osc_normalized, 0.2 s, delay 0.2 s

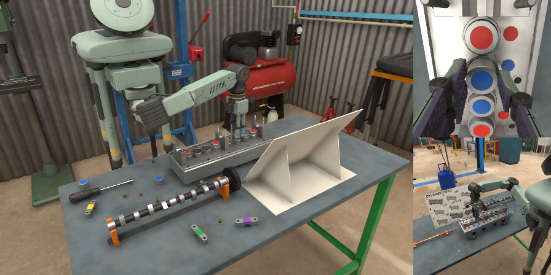R 541 292 129, 0 0 -100, -100 0 0, 33. Base. Camera 1382 -326 652, -77 43 -47, 50 86 -3

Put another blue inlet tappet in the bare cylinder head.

[-0.001, -0.001, -0.027, 0.000, 0.000, 0.000, 0.51, 0.000, 0.000, 0.000]
